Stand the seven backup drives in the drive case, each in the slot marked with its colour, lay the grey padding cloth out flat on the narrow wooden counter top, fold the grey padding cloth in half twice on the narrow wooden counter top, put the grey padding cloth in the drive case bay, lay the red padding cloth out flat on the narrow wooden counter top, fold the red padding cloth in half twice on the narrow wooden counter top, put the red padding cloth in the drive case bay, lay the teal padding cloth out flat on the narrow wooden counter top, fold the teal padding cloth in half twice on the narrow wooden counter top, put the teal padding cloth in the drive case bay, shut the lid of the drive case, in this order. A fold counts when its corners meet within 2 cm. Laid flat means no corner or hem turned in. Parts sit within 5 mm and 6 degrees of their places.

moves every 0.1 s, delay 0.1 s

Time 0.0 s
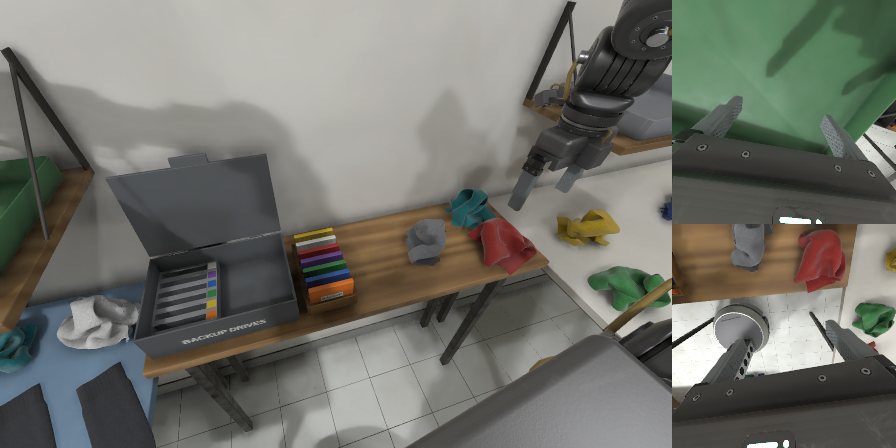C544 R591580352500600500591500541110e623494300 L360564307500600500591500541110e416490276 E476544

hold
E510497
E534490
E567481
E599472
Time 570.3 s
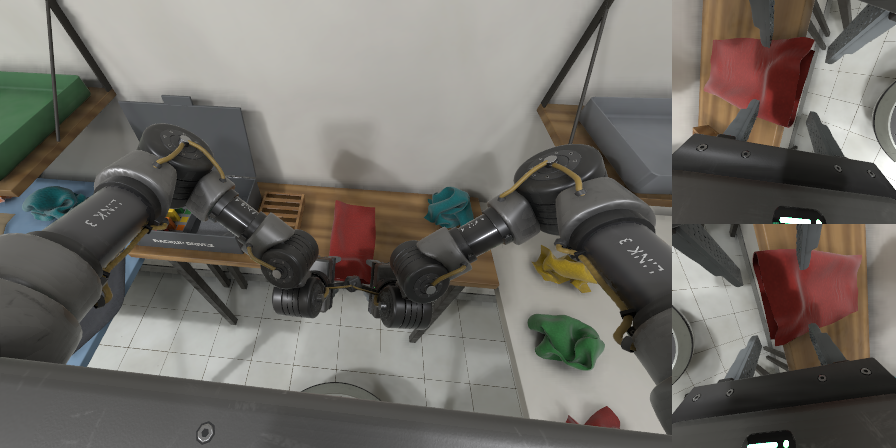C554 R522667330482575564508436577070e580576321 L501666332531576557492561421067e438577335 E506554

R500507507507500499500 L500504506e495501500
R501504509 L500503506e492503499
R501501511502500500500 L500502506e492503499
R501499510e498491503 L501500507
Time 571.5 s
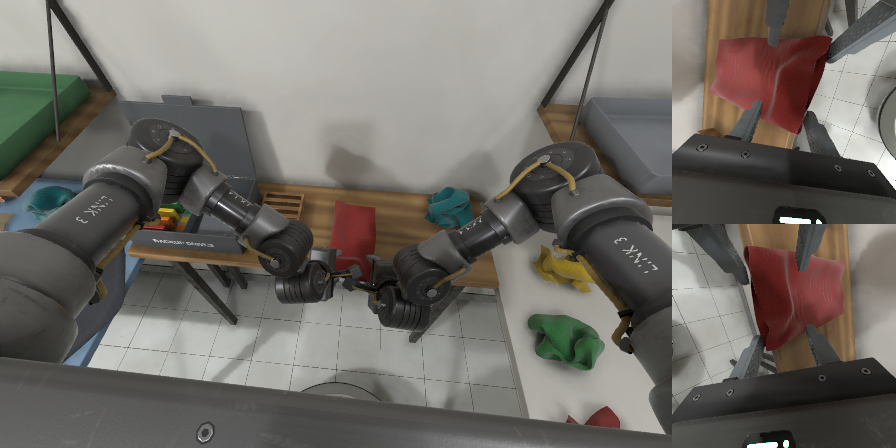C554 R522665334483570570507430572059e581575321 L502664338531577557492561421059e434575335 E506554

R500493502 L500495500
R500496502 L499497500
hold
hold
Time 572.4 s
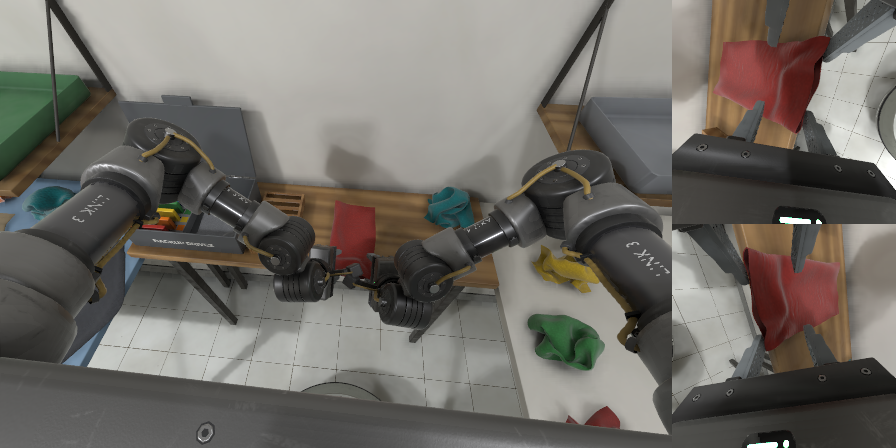C554 R522662334483570569507431572050e585578319 L502662337531577557492561421048e434576335 E506554

R500500495 L500500495
R500501495500500500491 L500500495500500500491
R499501495 L499501495
R499501495500500500493 L499501495500500500493
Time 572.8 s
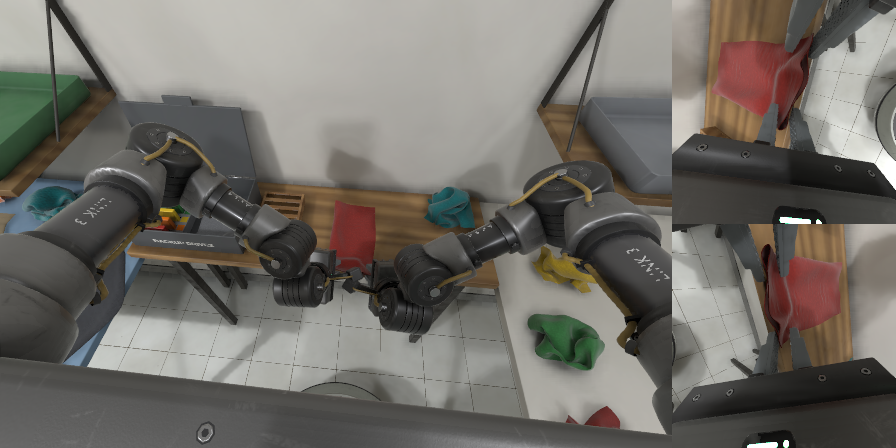C554 R522662332483570569507431572015e586581318 L502662335531577557492561421015e434577335 E506554

R499501495 L499501495
R500501496500500500495 L500501495500500500495
R500502496 L500502496
R500503497 L500502497
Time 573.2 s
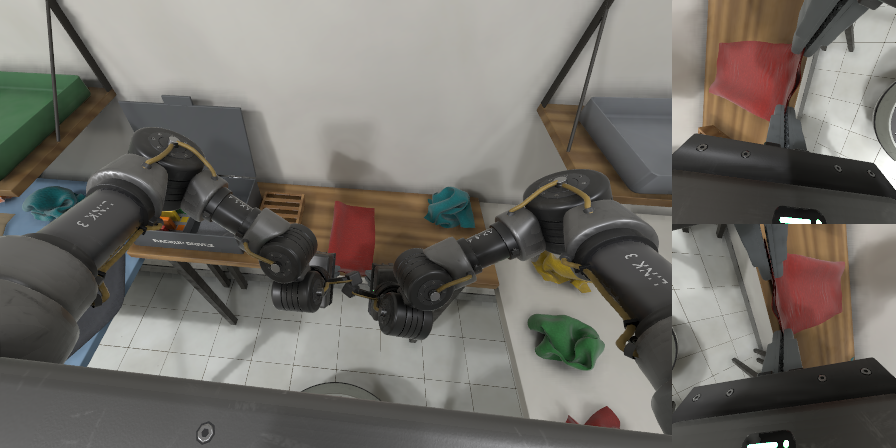C554 R522663330483570569507431572002e587583317 L501663333531577556492561421003e434579334 E506554

R499502498
hold
hold
hold
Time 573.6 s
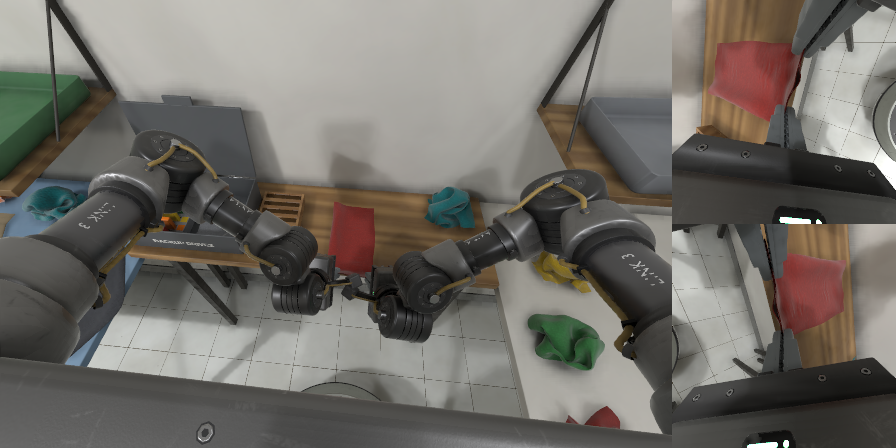C554 R522663329483570569507431572002e587584317 L501663332531577556492561421003e434580334 E506554

R500498502499500500500 L500498502499500501500
R500495505497500501500e508498499 L500495505498500501500e500493502
R501492509493500501500e514499497 L500492509495500501500e497486505
R501489512491500501500e515496497 L501489513493500501500e494481507
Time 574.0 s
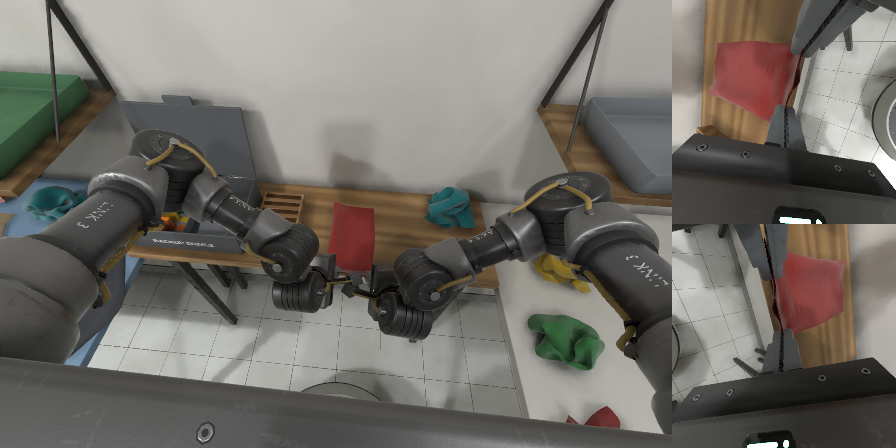C554 R522663330483571568507432573002e588584317 L502662333530578555492560420003e434579334 E506554

R502488515489500501500e514491499 L501487515492500501500e492478506
R502487516489500501500 L501485516491500500500
R501486516488500501500 L501485517491500500500
R501486516488500501500 L501485517491500501500
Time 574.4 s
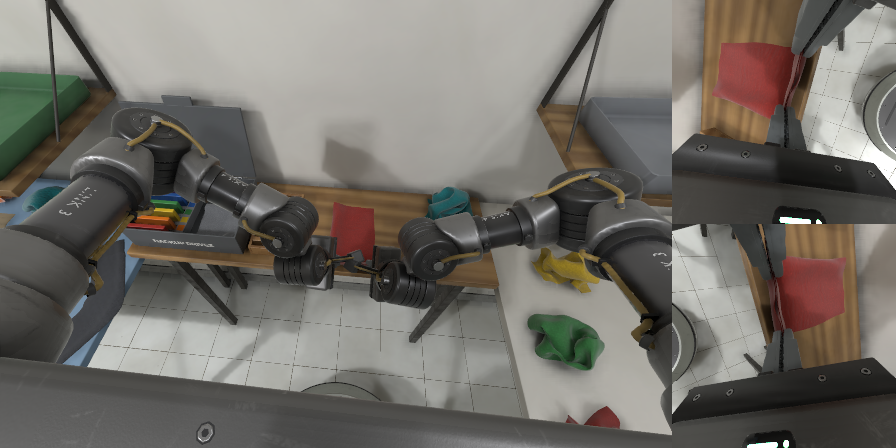C554 R522657336481581556508445583002e594578317 L502657339529584545491550414003e430568337 E506554

R501487517489500501500 L501487517492500501500
R501488517490500501500 L501488518492500501500
R501488518491500501500 L502488518492500501500
R501489518491500501500 L501489519492500501500
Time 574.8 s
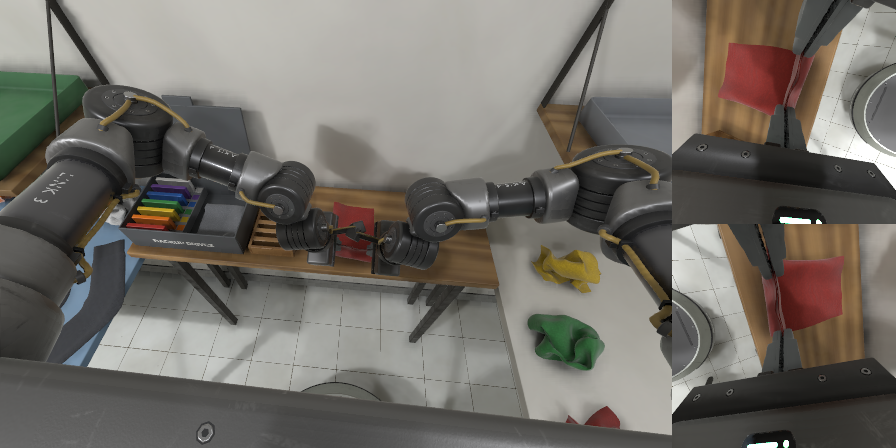C554 R523653342480588544509457590002e596572318 L502652346528589537491540409003e428563338 E506554

R502489519491500501500 L501489519492500501500
R502489519491500501500 L501489520492500501500
R502489519492500501500 L502489519493500500500e501485502
R501490518492500501500 L502490519493500500500e505489501
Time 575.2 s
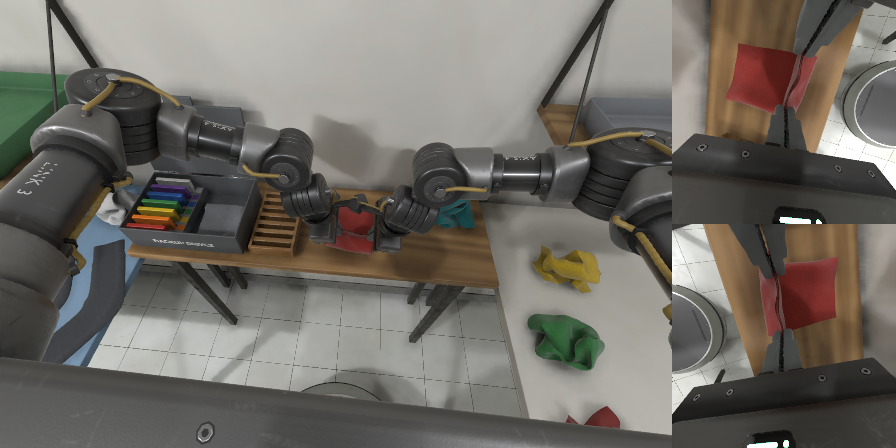C554 R523648350479592533509468594002e596566320 L503648354527593526490530405003e428558338 E506554

R501493519492500501500 L501493519494500501500e506492501
R501498519493500501500 L501498519494500501500
R501505519495500500500 L501505520495500500500
R502508519497500500500 L502508520497500500500
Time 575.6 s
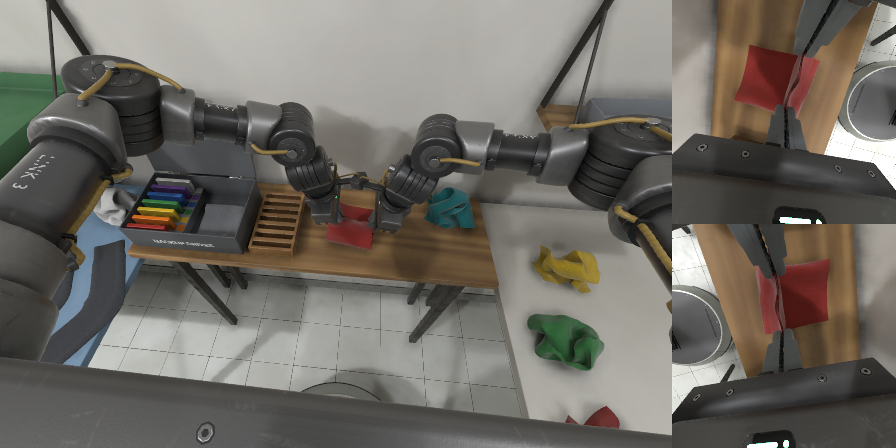C554 R524646358478595522510479597002e594563321 L503645361526595518490521403003e430554339 E506554

R502511519498500500500 L502511520497500500500
R502512519498500500500 L502512519497500501500
R502513519497500500500 L502512519
R502512518 L501512518499500500500
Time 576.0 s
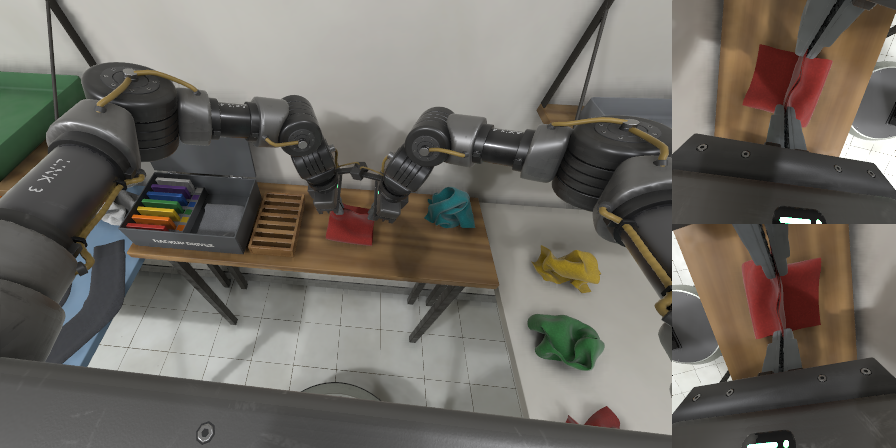C554 R524650366478596518509483598002e589564322 L504649370526596512490515402003e435557339 E506554

R501512517499500500500 L501512517499500500500
R501512515 L501512515499500500500
R501513513 L502512514
R501512512 L501511512
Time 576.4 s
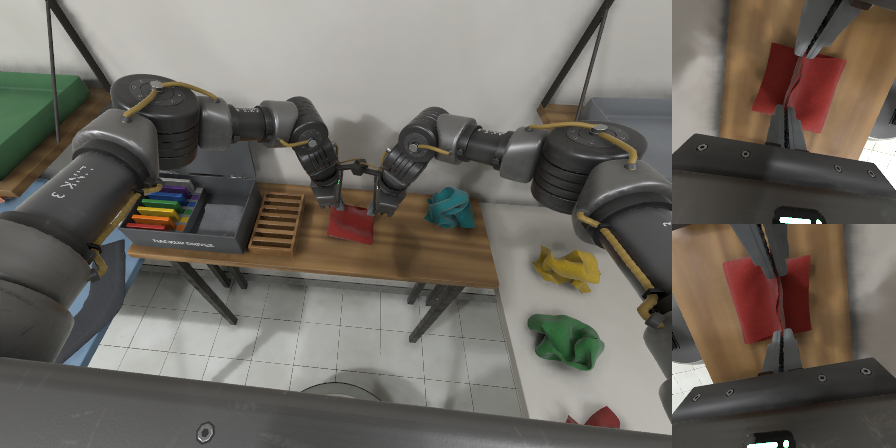C554 R525655373478596516509486599002e583567323 L505654377526596511490514401003e441561338 E506554

R501509510 L501509509
R501505506 L500505506
R500502503 L500502503
hold
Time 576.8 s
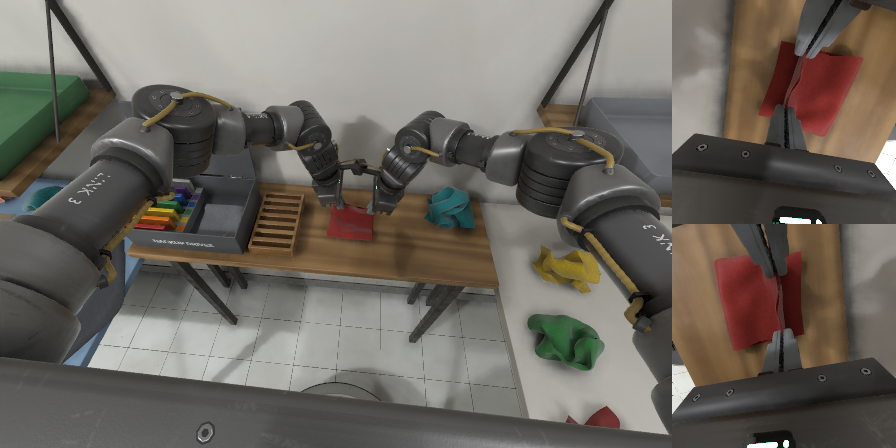C554 R525659377478596516509486599002e579569323 L505658381526596511490514401003e445564337 E506554

hold
hold
R501501500 L500501501
R501503502 L500502503
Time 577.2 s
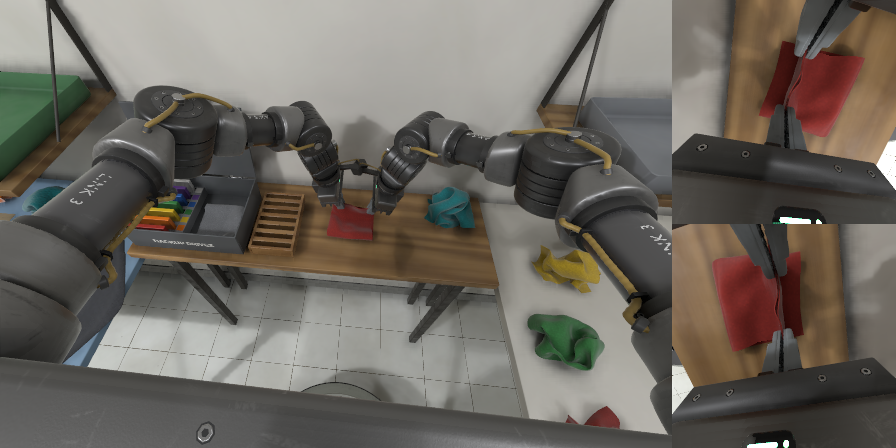C554 R525659377478596516509485599002e578569323 L505658381526596511490514401003e445564337 E506554

R502505503 L501504505
R502506504 L502505506
R503507505 L502507506
R502508505 L502507506
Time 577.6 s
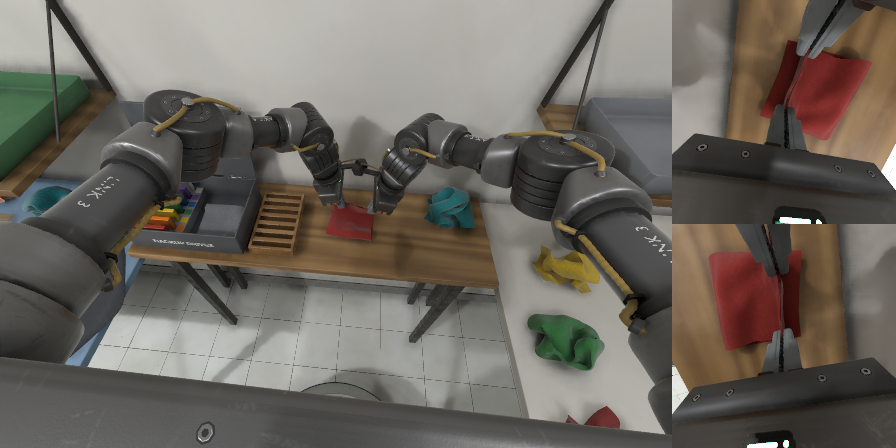C554 R526661379477596516509486599002e577571323 L506660383526596511490514401003e448566337 E506554

R502508504 L501507506
R502507503 L500505506
R502505503 L501504504
R502505502 L501503503
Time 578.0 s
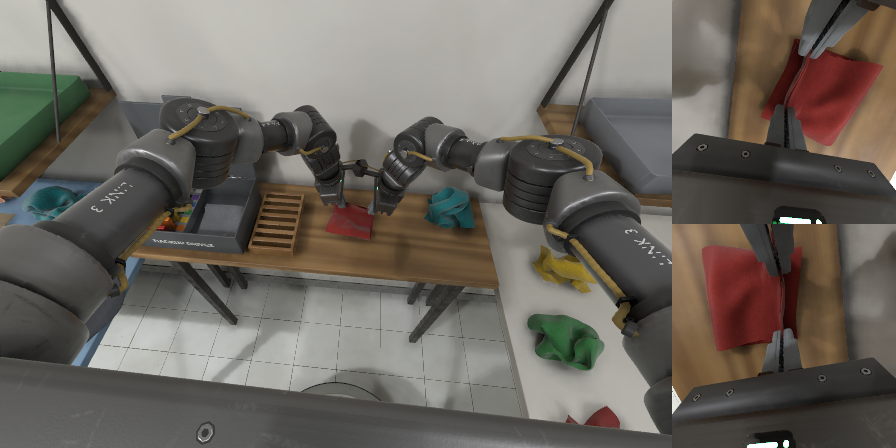C554 R527664380477596516509486598002e575572323 L506663385526596511490514401003e451568336 E506554

hold
hold
L499500500
R500503499499500500500
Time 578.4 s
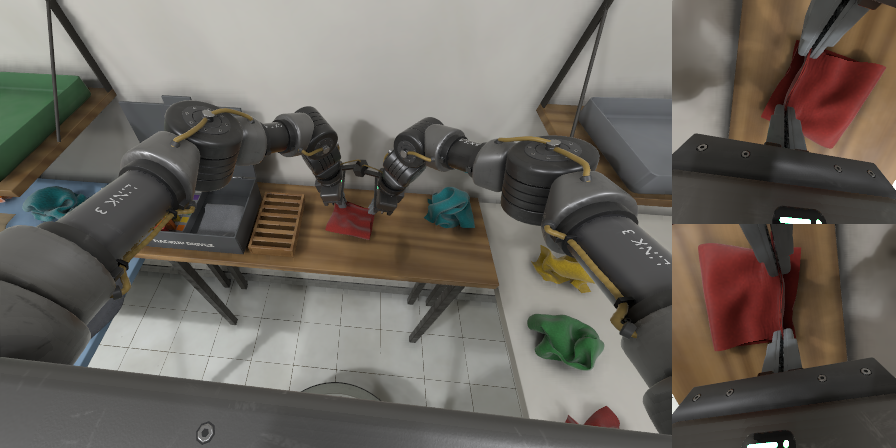C554 R527664381477596517510485598002e574572323 L507663386526596511490514402003e453569336 E506554

hold
hold
R500503499500500499510 L500500501500500500510
R500503499500500499505 L500500501500500500505
R501503500499500499508 L500500500500500500508
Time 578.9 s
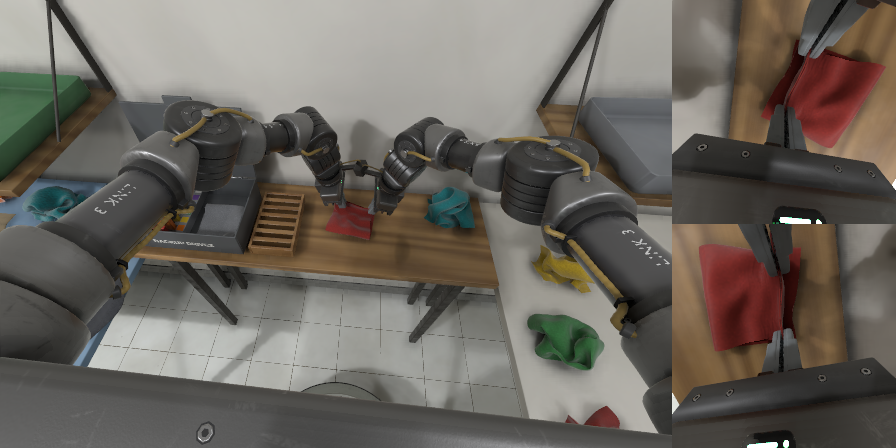C554 R527664381477596516510486598002e574573323 L506663386526596511490514402003e452569336 E506554

L500500500
R500499500500500500500
L500499500
R500499500500500500506 L500499499500500500506
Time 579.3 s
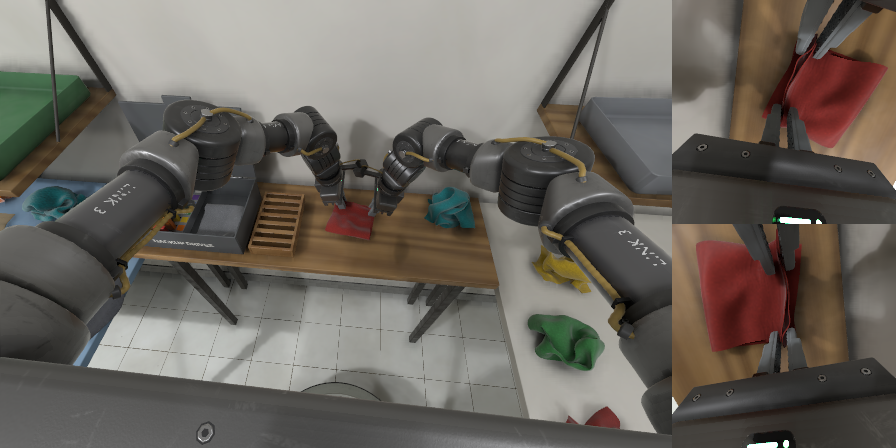C554 R527665381477596516510486599010e574573322 L506663386526596511490514402011e452568335 E506554

L500499500
R499499500
R500499500
R501498500 L500499500
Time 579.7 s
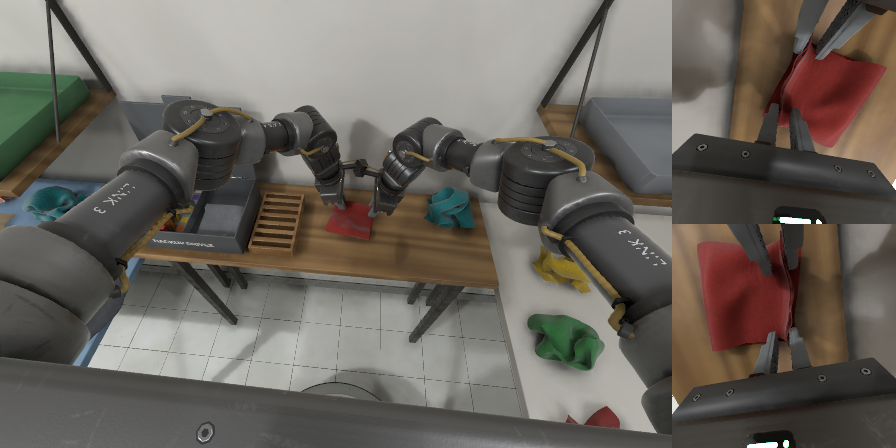C554 R527665381477596516510486599016e573573323 L506663386526596511490514401017e452568336 E506554

R501497500 L500497500
R501494500500500500504 L500494500500500500504
R501491500 L499491500
R501488500 L498489500500500500507
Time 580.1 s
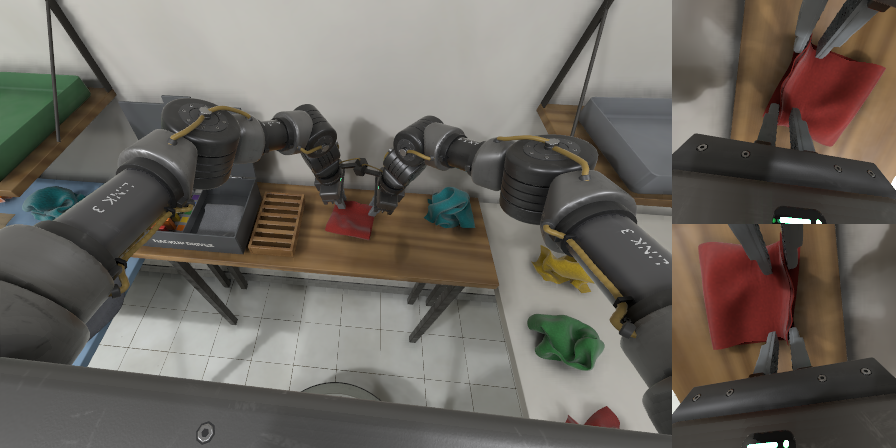C554 R527663381477596516510486599020e574571323 L506661386526596511490514401020e451567336 E506554

R502486500 L498487500
R504485499500500500504e510487501 L497486499500500500504
R507484497 L495485497
R509482494 L493483495
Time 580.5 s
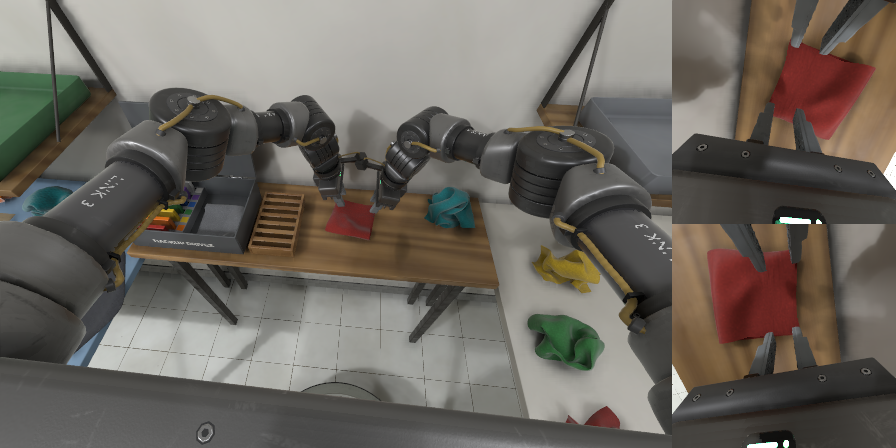C554 R528658381478596516510486599024e577568323 L505657386526596511490514402028e449564337 E506554

R511482492 L492482493e484482505
R511484493 L492485493e486484504
R508489494 L495489495e490490502
R505494496 L497494497499500500503e495496501
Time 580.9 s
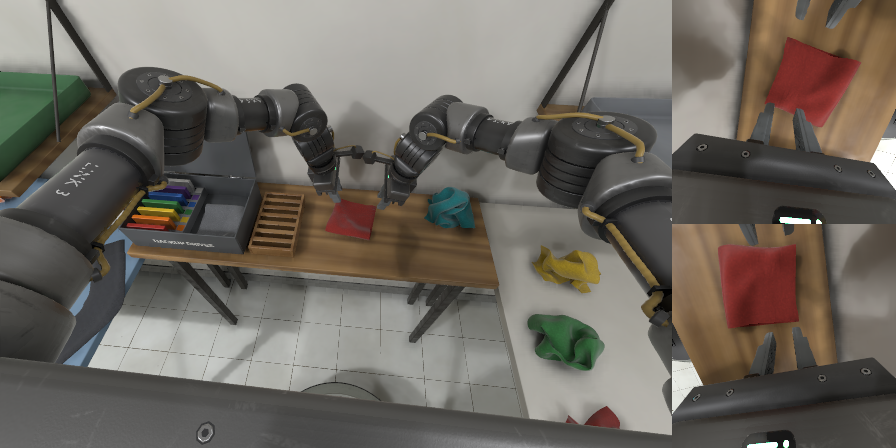C554 R532651378478596516510486599024e585563323 L503650384526596511490514402028e442558339 E506554

Le498500500
hold
hold
hold
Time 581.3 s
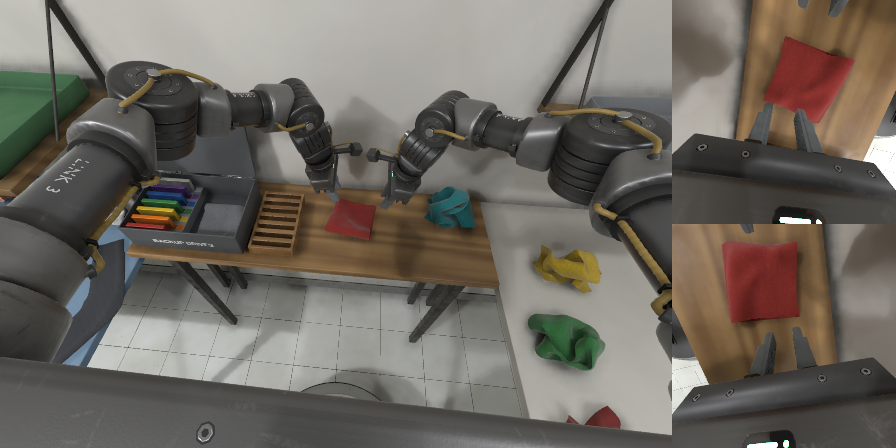C554 R534649377478596516510486599024e587562323 L502648383526596510490513401031e441557339 E506555

hold
hold
R501499500500501500500 L501500500500498500500
R503499499 L502500500499495500500
R506498497501502499500 L503500499498490499500
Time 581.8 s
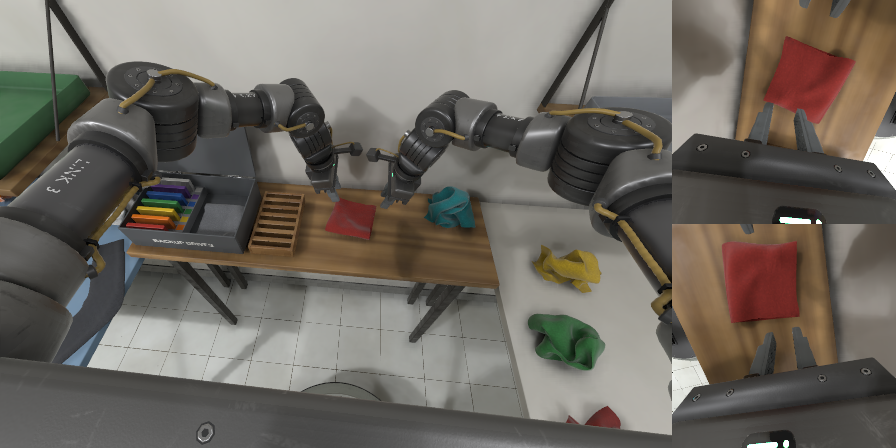C554 R534649377478596516510486599024e587562323 L502648383526596511492513401031e441557339 E506554

R508497496501503499500 L504500498498486499503
R508496495500504499500 L505500498498484499500
R509496495500504499500 L506500499497484499500
R510496495500504498500 L506501499497484499500
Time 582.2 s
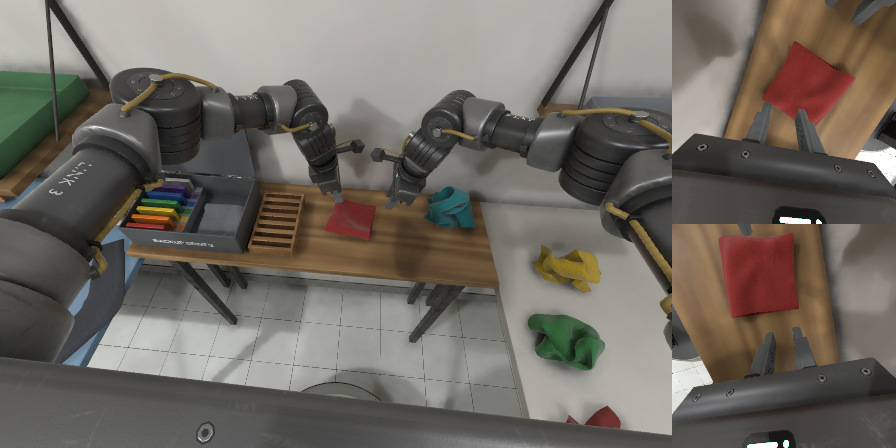C554 R537648375480596518515485598024e592561322 L504648383525596513514510401034e442559338 E506554

R510496495500504498500 L506501499497483499500
R509497495500504499500 L506500498497483499500
R509497495500503499500 L505500498497483499504
R510496495501503499500 L505501499497483499500
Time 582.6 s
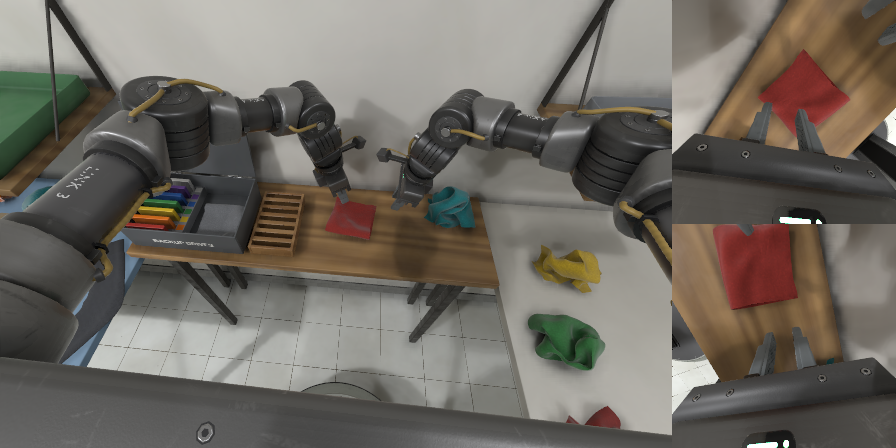C554 R541646374483597519520485597024e594561321 L506649382523596514535505406034e444561338 E506554

R509496495501504499500 L505501499497483499500
R510496495500505498500 L506501499498483499500e506503498
R509496495500504498500 L506501498498483499500e507501499
R508496494500504499500 L505503498498483499500
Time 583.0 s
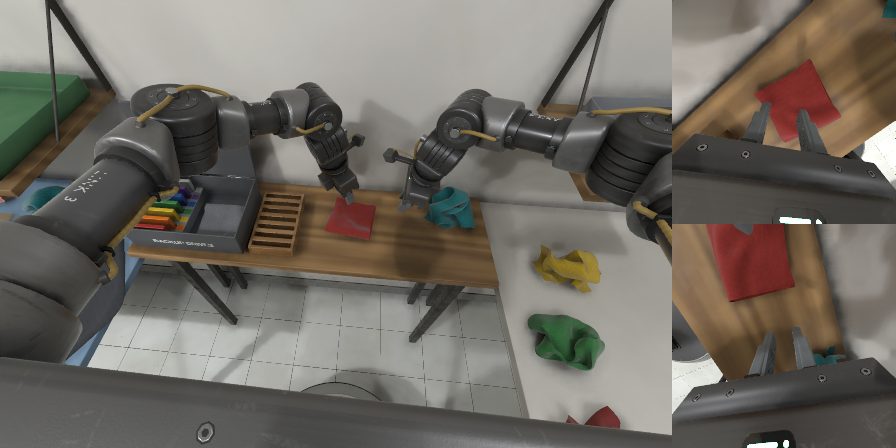C554 R545645372486597520525484595024e598560320 L508650382521597516556502417038e446563337 E506554

R507497493500505499500 L504505498499483499500
R506497492500506499500 L505507499500483499500
R504497492499506499500 L504508499500483500500
R504497492499507499500 L504508499500483500500
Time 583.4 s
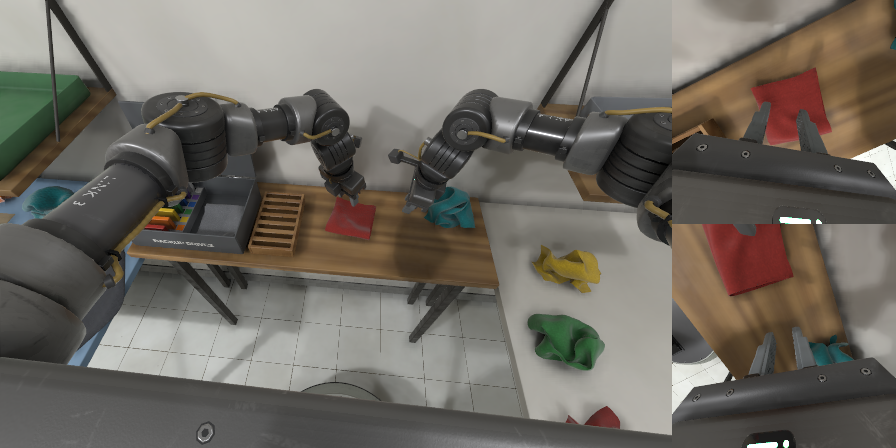C554 R548644368489597521532483593024e602559319 L510652381517597520576500436038e450566337 E506554

R504496491499507499500 L504508498500483500503
R505497491500506499500 L504509498500483500500
R505497491500506499500 L504508498500483500500
R504497491500506499500 L503509498500483500500
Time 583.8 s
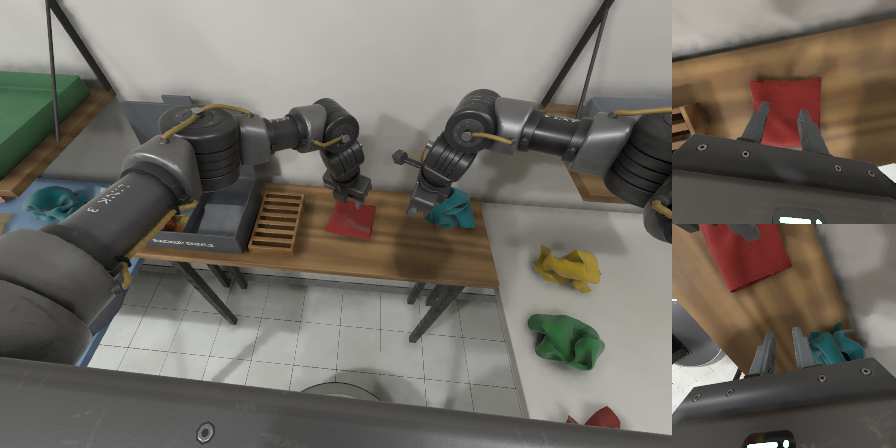C554 R549643365492597522540483590024e603559318 L512655381513597523589499454041e453569335 E506554

R504497492499506499500 L504508498500484500500
R503498493499505499500 L503508499500487500500
R503498495499504499500 L502509499500491500500
R502499496 L501510499500495500500
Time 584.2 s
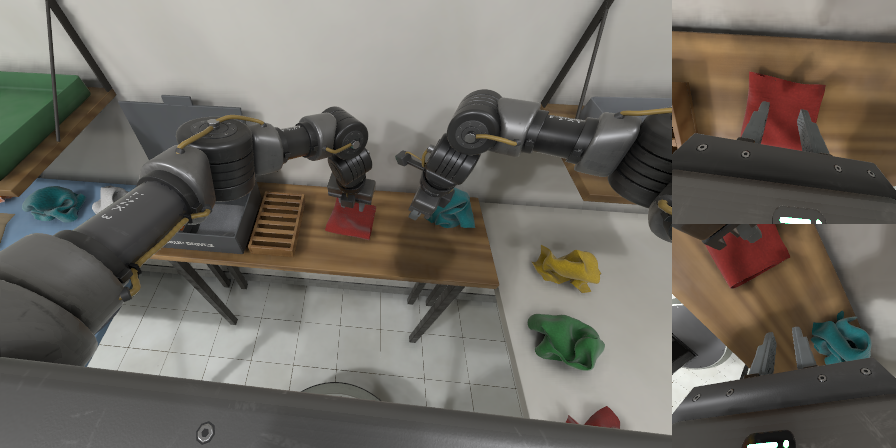C554 R551642362495598521547483587024e604558318 L513659380508597525596499473041e458572334 E506554

L500510500
R500500498 L500510500500499501500
R500500498 L500510500
R501500498 L501510500
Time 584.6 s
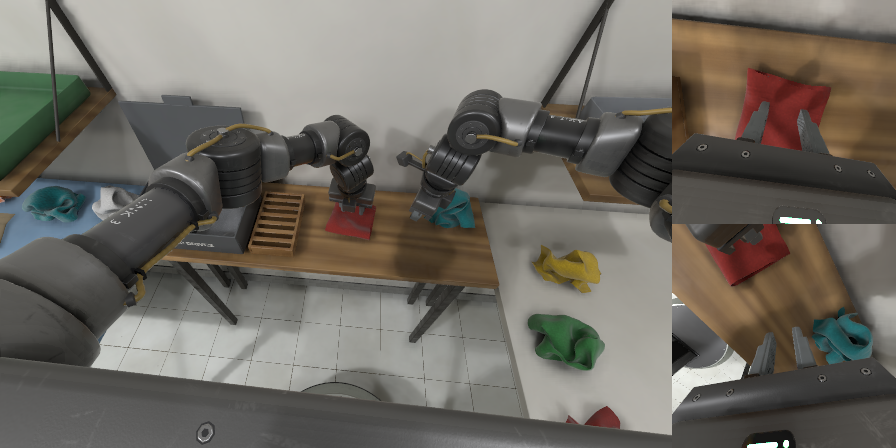C554 R551641361495598521547483586024e605558318 L513663380506597525597500476041e460575332 E506554

L500509500
R500500499 L500507500
L500504500
L500502499500500499497
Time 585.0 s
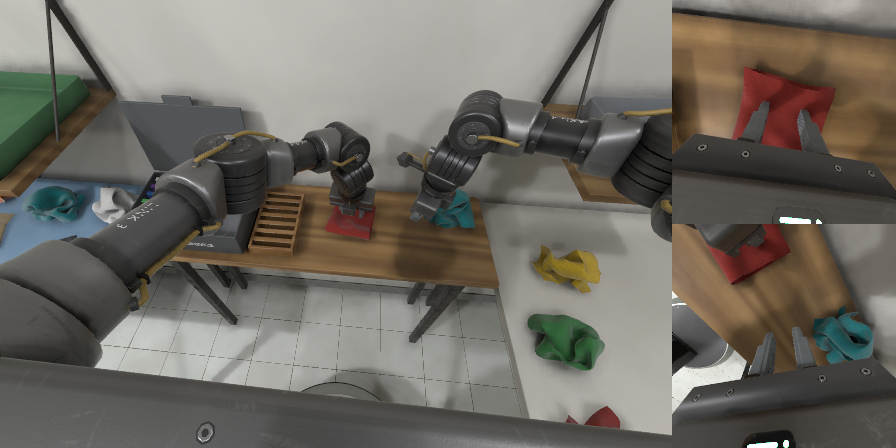C554 R551641361495598521547484587024e605558317 L513666380506597525597500476041e462577331 E506554

hold
hold
hold
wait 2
L500501499500502500500
